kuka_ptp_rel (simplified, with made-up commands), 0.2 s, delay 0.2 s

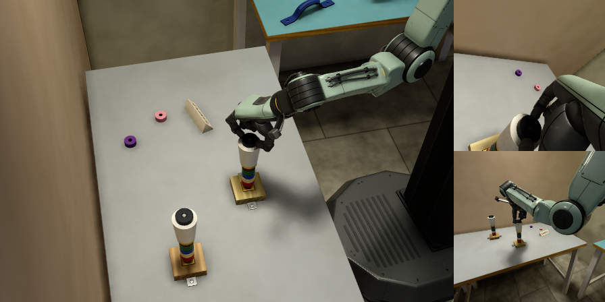R joints -17 16 93 -35 -94 66, 628 57 1006, 1 0 -100, 57 -82 0, 21, tips 22 29 129, 23 83 130, 8 55 76, -14 52 68. Torso joints 832. Camera 1012 1035 2228, -20 -61 -77, -95 30 1

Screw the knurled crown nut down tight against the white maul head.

PTP_REL {A1 -0.36, A2 3.35, A3 -5.40, A4 -0.51, A5 -4.93, A6 9.85}
GRIP(18.0)
SET_thumb({thumb_x -0.9, thumb_y -4.7, thumb_z 1.7})
SET_index({index_x -1.1, index_y 6.8, index_z 2.6})
